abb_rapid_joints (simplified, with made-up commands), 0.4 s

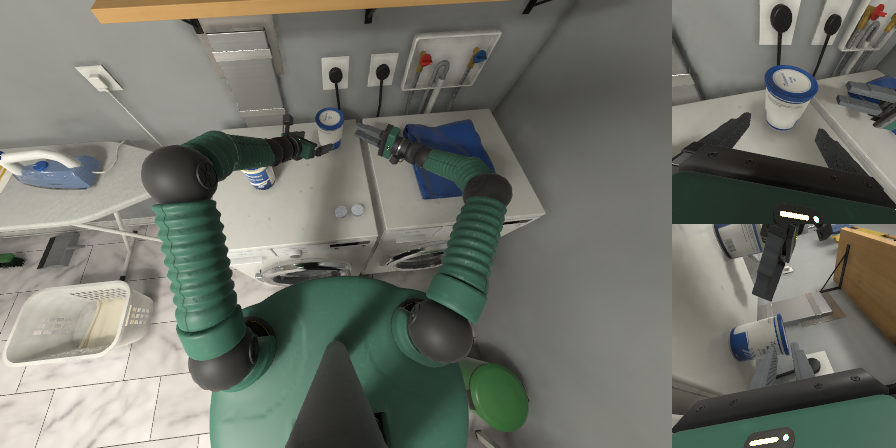R joints 37 79 36 65 71 59 -48, 729 -157 124, 58 81 0, 0 0 100, 25. L joints 3 47 16 93 116 17 37, 712 4 105, 67 -48 -57, -58 -81 0, 110. Torso joints 623. Base. Camera 94 -8 736, 40 -4 -91, -10 -99 0
T_ROB_R: MoveAbsJ [37.5,78.8,36.2,64.8,71.2,59.1,-48.1], v10, fine, tool0;
T_ROB_R: g_MoveTo 25.1;
T_ROB_L: MoveAbsJ [3.3,47.0,15.8,92.6,115.5,17.4,37.4], v10, fine, tool0;
T_ROB_L: g_MoveTo 110.0;
Set_torso [622.7];
Set_base [0.0,0.0,0.0];

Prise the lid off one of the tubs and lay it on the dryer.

T_ROB_R: MoveAbsJ [35.8,79.6,36.6,63.2,71.5,58.1,-47.6], v40, fine, tool0;
T_ROB_L: MoveAbsJ [1.8,53.3,16.9,84.5,113.1,14.4,39.5], v100, fine, tool0;
Set_base [0.0,-0.2,0.0];
